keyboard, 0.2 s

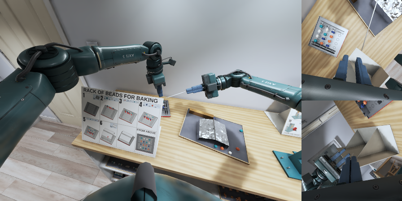R 191 320 442, -93 36 6, 30 85 -43, 1. L 46 330 439, 21 98 4, 20 0 -98, 18. Base. Camera 571, 0 65 76, 100 0 0

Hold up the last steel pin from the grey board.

R> a1 j1 x1
